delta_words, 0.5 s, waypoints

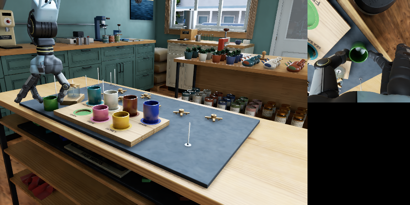R -415 303 914, -1 100 -1, -99 -1 -16, 50, tips 0 -38 176, 30 112 168, 0 35 177, -30 112 167. Camera 365, 1 32 95, 100 -3 0

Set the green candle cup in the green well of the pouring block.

R right 17 up 35 near 7 cw 3 close 15t500514497i500496502m500480495r500487508
